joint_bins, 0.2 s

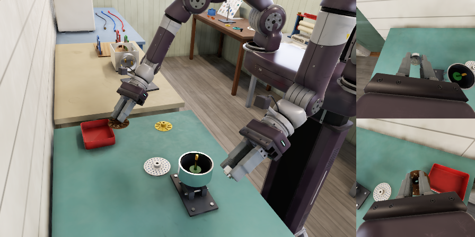R joints 24 45 52 58 111 38 30, 599 -285 131, 71 31 -63, 40 -91 1, 21. L joints 0 18 48 107 0 -48 162, 520 190 235, 82 0 -58, -17 -95 -25, 27. Torso joints 823. Base. Camera 863 479 620, -48 -71 -52, -85 53 6

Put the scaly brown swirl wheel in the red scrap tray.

141 162 104 108 109 128 147 0 128 128 128 128 128 128 128 2 128 128 128 128
